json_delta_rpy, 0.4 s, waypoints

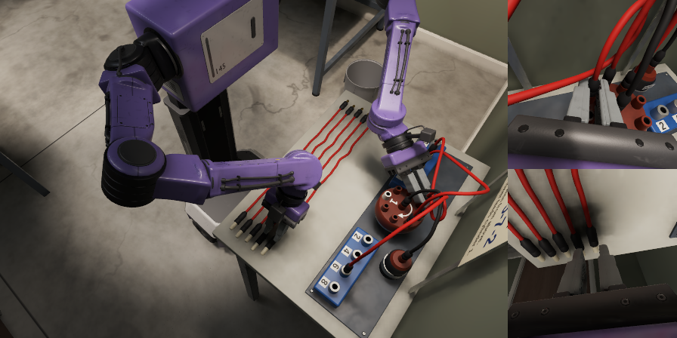R 458 -231 61, 3 -42 -91, 100 5 1, 21. L 675 52 129, 84 -34 -42, -37 -93 0, 14. Base. Camera 645 -455 867, -37 34 -86, 73 69 -4

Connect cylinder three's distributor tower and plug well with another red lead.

{"right": {"position": {"x": 5.2, "y": -0.6, "z": -2.1}, "rotation": {"roll": 0.0, "pitch": 0.4, "yaw": 0.0}}, "left": {"position": {"x": 0.1, "y": 0.0, "z": 2.9}, "rotation": {"roll": 0.1, "pitch": 0.3, "yaw": 0.0}, "grip": 0.00}, "base": {"forward": 0.1, "left": 0.0, "turn_left": 0.0}}
